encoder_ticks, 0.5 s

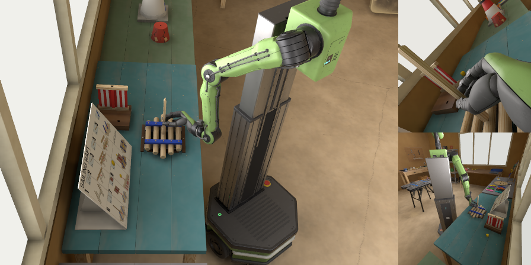R joints -53 18 71 -96 -109, -302 -409 114, -57 -79 -23, -81 58 -1, 6, tips 15 35 125, 24 56 125, 6 56 126, -10 43 56. Torso joints 895. Base. Camera 780 -1238 1482, -50 48 -72, 62 78 8
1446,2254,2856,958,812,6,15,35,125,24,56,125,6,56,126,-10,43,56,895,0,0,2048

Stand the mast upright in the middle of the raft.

1455,2252,2839,967,811,0,15,47,121,23,51,123,6,50,123,-10,43,56,895,0,0,2048
